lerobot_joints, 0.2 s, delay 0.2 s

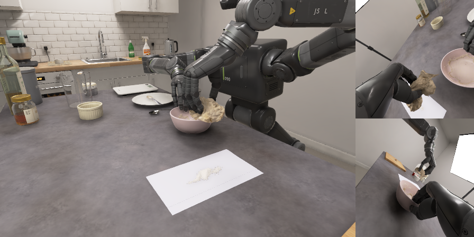R joints 91 30 -86 120 -137 33 -134, 422 117 952, 21 48 -85, 33 78 53, 0, tips 15 38 124, 20 52 125, 4 53 126, -13 60 121, -27 49 109. L joints -25 121 41 97 118 -54 -5, 521 319 1033, -1 0 -100, -87 49 1, 14, tips 16 -28 125, 21 -57 126, 4 -57 126, -13 -53 122, -27 -53 109. Torso joints 205. Camera 808 702 1188, -47 -80 -37, -86 51 -2
{"right_j1.pos": 91.3, "right_j2.pos": 29.8, "right_j3.pos": -86.4, "right_j4.pos": 120.3, "right_j5.pos": -136.9, "right_j6.pos": 33.3, "right_j7.pos": -134.3, "right_grip.pos": 0, "right_thumb_x.pos": 15.3, "right_thumb_y.pos": 38.2, "right_thumb_z.pos": 123.6, "right_index_x.pos": 20.2, "right_index_y.pos": 52.3, "right_index_z.pos": 125.3, "right_middle_x.pos": 4.0, "right_middle_y.pos": 53.1, "right_middle_z.pos": 125.7, "right_ring_x.pos": -12.8, "right_ring_y.pos": 60.4, "right_ring_z.pos": 121.5, "right_little_x.pos": -27.2, "right_little_y.pos": 48.9, "right_little_z.pos": 109.3, "left_j1.pos": -25.4, "left_j2.pos": 120.6, "left_j3.pos": 40.7, "left_j4.pos": 97.2, "left_j5.pos": 118.5, "left_j6.pos": -53.8, "left_j7.pos": -4.6, "left_grip.pos": 15, "left_thumb_x.pos": 15.6, "left_thumb_y.pos": -28.2, "left_thumb_z.pos": 125.1, "left_index_x.pos": 21.0, "left_index_y.pos": -57.3, "left_index_z.pos": 125.7, "left_middle_x.pos": 4.4, "left_middle_y.pos": -57.4, "left_middle_z.pos": 125.6, "left_ring_x.pos": -12.5, "left_ring_y.pos": -52.6, "left_ring_z.pos": 122.1, "left_little_x.pos": -27.2, "left_little_y.pos": -52.9, "left_little_z.pos": 109.4, "t1.pos": 205.0}

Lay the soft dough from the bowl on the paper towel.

{"right_j1.pos": 91.2, "right_j2.pos": 29.9, "right_j3.pos": -86.4, "right_j4.pos": 120.4, "right_j5.pos": -137.0, "right_j6.pos": 33.3, "right_j7.pos": -134.2, "right_grip.pos": 0, "right_thumb_x.pos": 16.4, "right_thumb_y.pos": 53.0, "right_thumb_z.pos": 118.2, "right_index_x.pos": 19.8, "right_index_y.pos": 42.7, "right_index_z.pos": 121.5, "right_middle_x.pos": 4.5, "right_middle_y.pos": 46.6, "right_middle_z.pos": 122.7, "right_ring_x.pos": -12.5, "right_ring_y.pos": 59.4, "right_ring_z.pos": 121.1, "right_little_x.pos": -27.0, "right_little_y.pos": 49.6, "right_little_z.pos": 109.2, "left_j1.pos": -37.3, "left_j2.pos": 119.1, "left_j3.pos": 43.9, "left_j4.pos": 83.0, "left_j5.pos": 125.5, "left_j6.pos": -54.3, "left_j7.pos": -25.6, "left_grip.pos": 0, "left_thumb_x.pos": 14.8, "left_thumb_y.pos": -31.0, "left_thumb_z.pos": 124.8, "left_index_x.pos": 21.0, "left_index_y.pos": -55.0, "left_index_z.pos": 125.0, "left_middle_x.pos": 4.4, "left_middle_y.pos": -54.4, "left_middle_z.pos": 125.7, "left_ring_x.pos": -12.5, "left_ring_y.pos": -49.8, "left_ring_z.pos": 121.9, "left_little_x.pos": -27.3, "left_little_y.pos": -52.3, "left_little_z.pos": 109.4, "t1.pos": 205.1}
